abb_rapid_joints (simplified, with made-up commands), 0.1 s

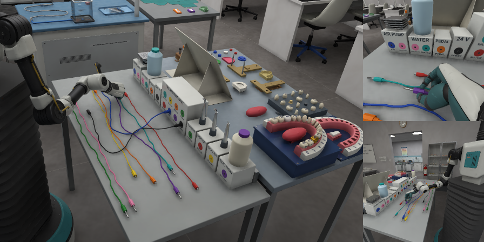R joints -7 20 99 0 -45 76, 471 -355 36, 46 36 -81, 61 -80 0, 2, tips 15 34 124, 16 58 125, 7 44 65, -10 42 58, -21 41 53. Torso joints 430. Base. Camera -1025 -1059 1022, 80 18 -57, 28 -96 9
MoveAbsJ [-7.1,19.7,98.8,0.0,-44.6,76.1], v10, fine, tool0;
g_MoveTo 1.7;
Set_thumb [15.1,34.2,123.6];
Set_index [16.2,57.7,124.6];
Set_middle [6.5,44.2,65.1];
Set_ring [-9.7,42.3,58.2];
Set_little [-21.5,40.9,52.8];
Set_torso [429.9];
Set_base [0.0,0.0,0.0];

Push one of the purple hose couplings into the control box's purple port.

MoveAbsJ [-10.2,23.6,100.2,-6.6,-47.4,91.1], v300, fine, tool0;
g_MoveTo 0.0;
Set_thumb [16.2,44.3,120.6];
Set_index [17.3,48.3,121.7];
Set_middle [6.5,44.1,63.9];
Set_ring [-10.2,42.7,57.0];
Set_little [-21.4,41.4,51.7];
Set_base [-0.1,-0.1,0.0];
